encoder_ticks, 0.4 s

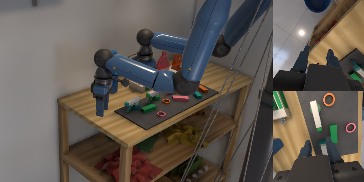R joints -41 23 76 -5 -102 133, 453 87 120, 0 -10 -99, -100 5 -1, 40. L joints 24 3 98 1 -101 6, 424 368 94, 0 -1 -100, 50 -87 1, 47. Torso joints 788. Base. Camera -515 1230 828, 59 -67 -45, -72 -69 7
1581,2309,2908,1997,884,3564,40,2324,2085,3164,2055,894,2113,47,788,0,0,2048

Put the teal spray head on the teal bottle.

1530,2361,2794,2019,961,3589,40,2344,2087,3155,2047,903,2105,47,788,0,0,2048
